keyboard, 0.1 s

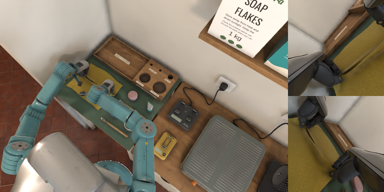R -165 1083 466, 5 100 -3, 36 1 93, 1, tips 15 33 124, 21 49 125, 5 49 124. L -316 1084 586, -11 99 5, -50 -1 -87, 3, tips 14 -31 125, 21 -49 125, 5 -48 125. Base. Camera 1106, 3 92 38, 100 -3 0

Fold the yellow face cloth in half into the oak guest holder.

R> r17 i1 x1 thumb 0 1 0 L> r17 i1 l1 x3 thumb -1 -1 0 index 0 1 0
